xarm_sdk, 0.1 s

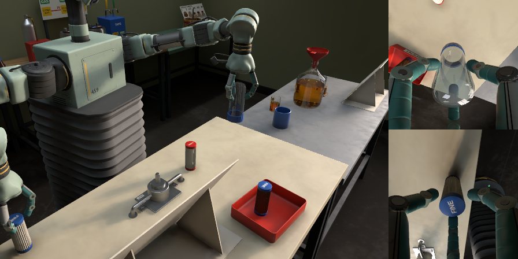R 246 -518 108, 0 0 -100, -77 64 0, 52, tips 0 -35 146, 29 17 146, -29 17 146. L 598 139 299, 0 0 -100, -73 68 0, 48, tips 0 32 146, 29 -15 146, -27 -15 145. Base. Camera 935 -820 724, -41 77 -49, 88 48 2
right.set_servo_cartesian([246.0, -518.4, 108.0, 179.8, 0.0, -130.0])
right.set_gripper_position(312)
right.move_thumb(0.0, -34.7, 146.0)
right.move_index(29.2, 17.4, 146.2)
right.move_middle(-29.2, 16.6, 146.4)
left.set_servo_cartesian([597.8, 138.6, 299.2, 179.9, 0.0, -132.8])
left.set_gripper_position(288)
left.move_thumb(0.0, 32.2, 146.0)
left.move_index(29.4, -15.2, 146.2)
left.move_middle(-27.1, -14.8, 145.4)
base.move(0.0, 0.0, 0.0)

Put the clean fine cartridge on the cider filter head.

right.set_servo_cartesian([246.1, -518.7, 83.1, 179.9, 0.1, -130.0])
right.set_gripper_position(270)
right.move_thumb(0.0, -31.6, 146.0)
right.move_index(26.2, 15.4, 146.2)
right.move_middle(-25.2, 14.6, 146.4)
left.set_servo_cartesian([597.7, 138.3, 299.7, 180.0, 0.0, -132.8])
left.set_gripper_position(199)
left.move_thumb(1.0, 5.2, 134.0)
left.move_index(-3.5, 5.8, 127.3)
left.move_middle(1.6, 4.0, 127.9)
base.move(-0.1, -0.1, 0.0)
